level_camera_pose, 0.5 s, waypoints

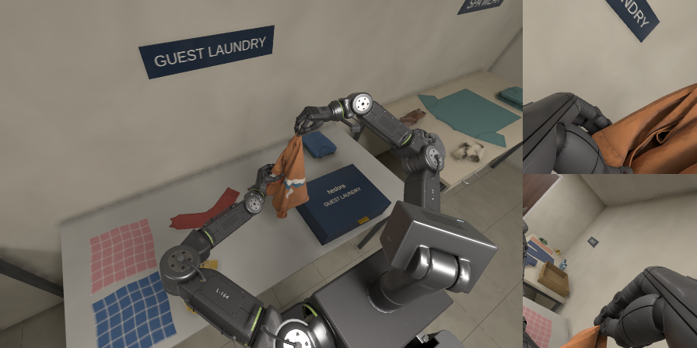R 148 504 595, -56 82 -11, -80 -58 -15, 0, tips 11 38 103, 18 40 105, 3 41 106, -11 38 102, -23 39 92. L 98 695 594, 87 10 49, 49 0 -87, 30, tips 13 -16 105, 17 -59 106, 3 -60 105, -10 -60 102, -23 -65 92. Base. Camera 1116, 4 77 64, 100 -5 0
R537626399444582489420442485000t500500500i500500500m500500500r500500500l500500500 L524674398587510549549500413030t500500500i500500500m500500500r500500500l500500500 B500500500

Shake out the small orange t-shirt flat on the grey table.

Rt509540469i496475484m502485491l500501500 L525674398587510549549500413012t500491500i500511500m500510500r500510500l500508500
